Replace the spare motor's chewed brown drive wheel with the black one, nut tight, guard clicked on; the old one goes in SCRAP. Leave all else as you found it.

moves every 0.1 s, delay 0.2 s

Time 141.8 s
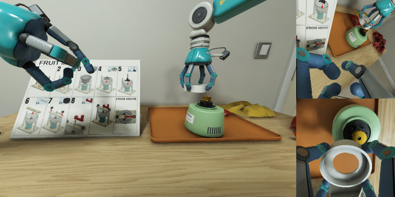C514 R550510336500600500423500436071t500458623i542500623m500542623r458500623e597442286 L473498299573547549539412526006t500500623i519500591m500481591r481500591e367467246

R511504491
R505502495
R501500498
hold
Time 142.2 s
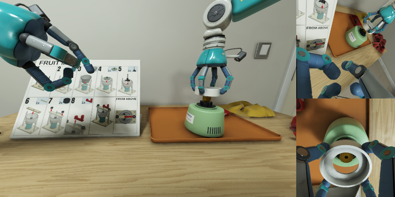C514 R557512331500600500423500436071t500458623i542500623m500542623r458500623e606441282 L473498299573547550539412526006t500500623i519500591m500481591r481500591e367467246

hold
R500507500
R500515500
R501518499
R500517499
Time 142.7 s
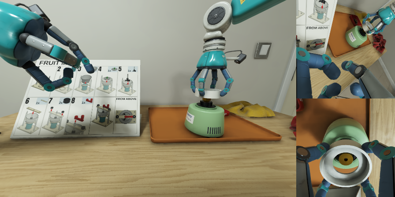C514 R557515331500600500423500436071t500458623i542500623m500542623r458500623e606442282 L473498299573547550539412526006t500500623i519500591m500481591r481500591e367467246

R500513499
R500509499
R500504499501500500500
hold
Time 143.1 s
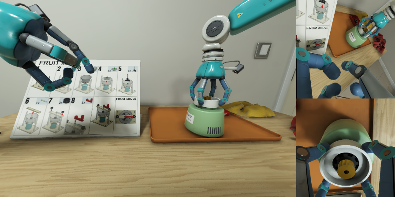C514 R557522331500600500423500436071t500458623i542500623m500542623r458500623e606445284 L473498299573547550539412526006t500500623i519500591m500481591r481500591e367467246

hold
R500501499t500521495i461501485m500462486r539501485
R500505499t500527491i454501478m500455479r546501478
R500508499t500528491i453501478m500454479r547501477
